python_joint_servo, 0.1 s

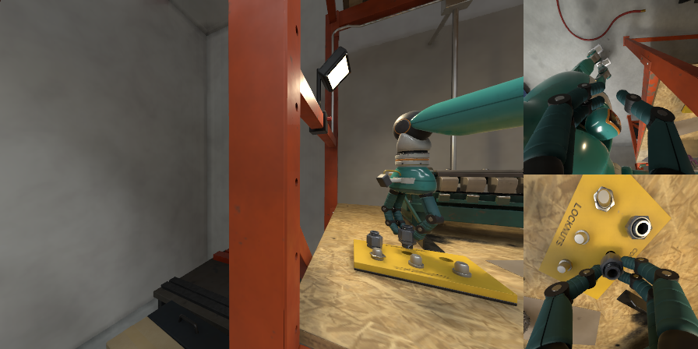R joints 91 55 -76 55 95 -87 6, 607 -333 969, 2 0 -100, 97 23 2, 20, tips 0 -19 145, 12 21 146, -12 16 146. L joints 108 75 -49 128 -46 97 54, 255 149 1183, -7 -15 -99, 84 -54 2, 16, tips 0 17 145, 12 -16 147, -12 -16 146. Torso joints 479. Base. Camera 198 1 1105, 100 1 -1, 1 -100 0
right.servo_j([1.582, 0.959, -1.318, 0.953, 1.661, -1.527, 0.099])
right.gripper.move(0.020)
right.move_thumb(0.000, -0.019, 0.145)
right.move_index(0.012, 0.021, 0.146)
right.move_middle(-0.012, 0.016, 0.146)
left.servo_j([1.877, 1.310, -0.859, 2.230, -0.807, 1.701, 0.951])
left.gripper.move(0.016)
left.move_thumb(0.000, 0.017, 0.145)
left.move_index(0.012, -0.016, 0.147)
left.move_middle(-0.012, -0.016, 0.146)
torso.move(0.479)
base.move(0.000, 0.000, 0.000)

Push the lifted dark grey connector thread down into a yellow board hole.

right.servo_j([1.579, 0.958, -1.320, 0.954, 1.657, -1.524, 0.100])
right.gripper.move(0.005)
right.move_thumb(0.000, -0.003, 0.138)
right.move_index(0.012, 0.003, 0.139)
right.move_middle(-0.012, 0.009, 0.144)
left.move_thumb(0.000, 0.016, 0.145)
left.move_middle(-0.012, -0.015, 0.147)
